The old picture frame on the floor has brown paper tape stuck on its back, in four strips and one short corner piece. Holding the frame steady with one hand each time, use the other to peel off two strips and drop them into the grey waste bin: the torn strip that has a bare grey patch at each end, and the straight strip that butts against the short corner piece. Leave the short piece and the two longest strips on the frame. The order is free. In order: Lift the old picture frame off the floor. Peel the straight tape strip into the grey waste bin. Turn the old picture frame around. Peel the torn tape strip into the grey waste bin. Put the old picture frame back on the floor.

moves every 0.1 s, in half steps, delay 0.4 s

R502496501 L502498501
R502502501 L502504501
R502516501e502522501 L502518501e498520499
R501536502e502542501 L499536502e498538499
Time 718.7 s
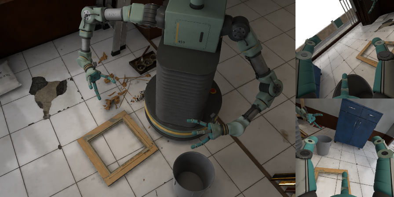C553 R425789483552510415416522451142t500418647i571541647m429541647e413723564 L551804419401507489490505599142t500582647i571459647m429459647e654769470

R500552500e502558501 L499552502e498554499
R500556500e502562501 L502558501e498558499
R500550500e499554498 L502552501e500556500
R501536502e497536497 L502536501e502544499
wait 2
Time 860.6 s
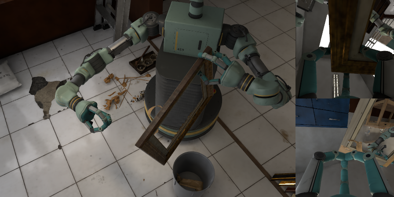C553 R455714379581499441553457573000t500494633i504504634m494502634e426733479 L545669421422499562464582456075t500546646i533476646m454480646e628717420

hold
Ri498497497
R504496501m504500498 L503498505
hold
hold
L501496502
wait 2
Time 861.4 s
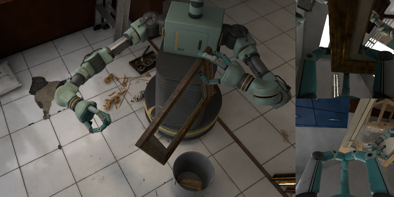C553 R455714379581499441553457573000t500492632i507504633m494504633e426733479 L545669421422499562464582456075t500546646i533476646m454480646e629717420

hold
R514488508t500499501i500498500m501502500
R527478514t500486508i512506506m488509507
R549464523t500472510i527514510m474517510
R564452530t500467509i530517509m470517509
R576444533i521513505m478512505
R579442536t500490502m489505502e493504510
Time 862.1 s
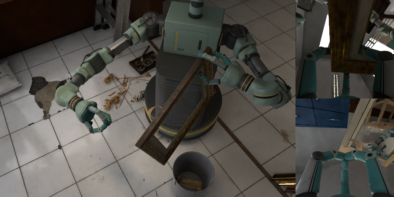C553 R457713379581499441553457573004t500489634i509504634m492506634e426733480 L545670421422499562464582456075t500546646i533476646m454480646e629717420

R581442537
R581442537i501501500m499500500
R581442537
R579444536i499500500m501499500
R570450532
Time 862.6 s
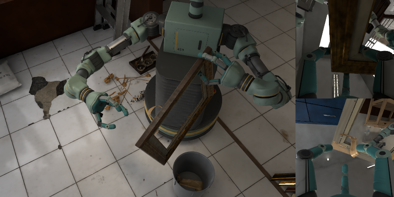C553 R470704385581499441553457573069t500458644i537521643m463522644e423734483 L545670421422499562464582456075t500546646i533476646m454480646e629717420

R555460525t500501500
R535474517i499500500
hold
hold
hold
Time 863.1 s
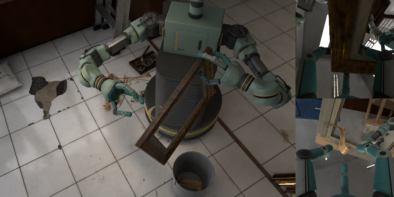C553 R485694391581499441553457573068t500458644i537521643m464521644e422730484 L545669421422499562464582456075t500546646i533476646m454480646e628717420

hold
R509492498486500511500
R516488494475502520500
R521484492463504526500
R522484490460504530500
R522482490457504531500
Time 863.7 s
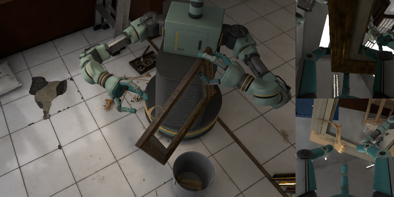C553 R487692392581499441553458573067t500458644i536521643m464521644e422729484 L545670421422499562464582456075t500546646i533476646m454480646e628717420

R522482490459504532500
R524484490459504532500
R524484490459504532500
R524484490459502532500
R524484490457502531500
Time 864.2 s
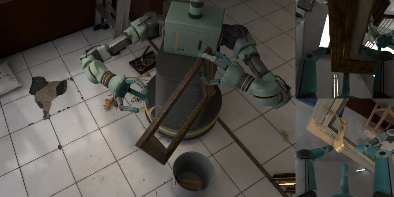C553 R491690389580499439560489579067t500458644i536521643m464521644e424728480 L545670421422499562464582456075t500546646i533476646m454480646e629717420

R522484490457502531500
R521484492458504529500
R521482492460504530500
R524484489462504528500
R533486481473502521500
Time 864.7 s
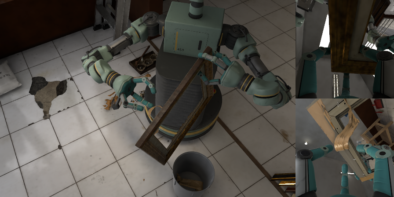C553 R495687387579499438560525576067t500458644i536521643m464521644e427727477 L545670421422499562464582456075t500546646i533476646m454480646e629717420

R542492471484502512500i499499500m501499500
R545494470t500505499i494496499m506496499
R540496470t500502497i497498496m503498496
R529496480t500505496i498499499m501499499
R521496485t500508497i490494496m510494496
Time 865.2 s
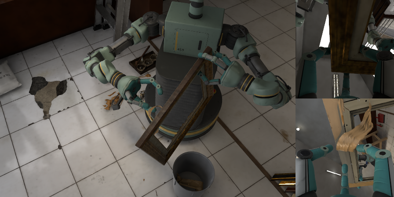C553 R501685383578498437555551566067t500458644i536521643m464521644e430726473 L545670421422499562464582456075t500546646i533476646m454480646e629717420

R513496491t500500499i499500496m501499496
R510496495t500501495i499499494m501499494
R509496497i502501495m498501495
R509496498t500502495i499499495m501500495
Rt500502497
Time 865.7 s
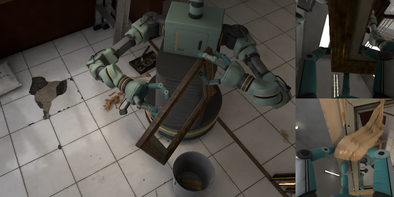C553 R506685378577498437555552565048t500466640i527516639m473516639e435725468 L545670421422499562464582456075t500546646i533476646m454480646e629717420

Rt500503498i499500500m501500500
Rt500505500i492496497m507496497
Rt500500501i497499500m502498500
Rt500503499i496498499m503498499
Ri497498501m504498501
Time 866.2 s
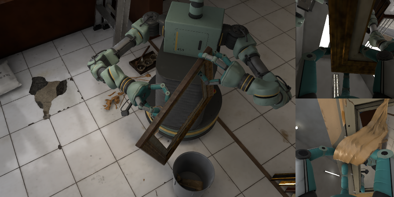C553 R508684377577498437555552565048t500467634i528516633m472516633e436724467 L545670421422499562464582456075t500546646i533476646m454480646e629717420

Ri496498500m504498500
Rt500504499i496498500m504498500
Rt500506500i496497500m504497500
Ri496497500m504497500
Rt500504500i496498500m504497500
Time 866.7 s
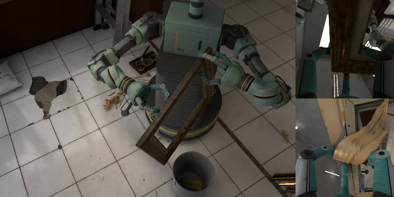C553 R508684377577498437555552565037t500471633i522513633m478513633e436724467 L545670421422499562464582456075t500546646i533476646m454480646e629717420

Rt500504500i496498500m505498500
Rt500504500i496498500m505498500
Rt500504500i496498500m505498500
Rt500504500i496498500m504497500
Rt500504500i495497500m504497500
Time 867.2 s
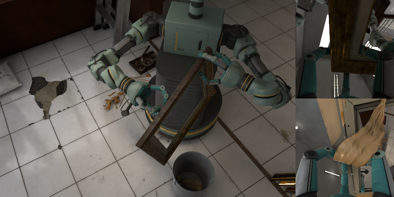C553 R508684377577498437555552565024t500478633i516509633m484509633e436724467 L545670421422499562464582456075t500546646i533476646m454480646e629717420

Rt500505500i495497500m504497500
Rt500505500i495497500m505497500
Rt500505500i495497500m505497500
Rt500505500i495497500m505497500
Rt500505500i495497499m505497499
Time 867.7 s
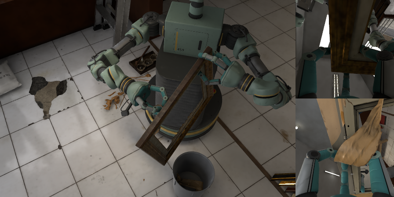C553 R508684377577498437555552565010t500484633i511506633m490506633e436724467 L545670421421499562464582456075t500546646i533476646m454480646e629717420

Rt500505500i494497499m506497499
Rt500506499i498499498m503499498
Rt500503497i495498496m505498496
Rt500511491i484491486m516491486
Rt500517485i476487476m524486475
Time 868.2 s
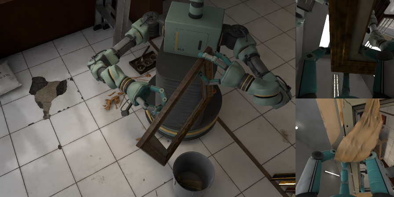C553 R508684377577498437555552565002t500490634i508504635m493503635e436724467 L545670420421499562464582455075t500546646i533476646m454480646e629717420

Rt500521482i472485470m528484468
hold
hold
hold
hold
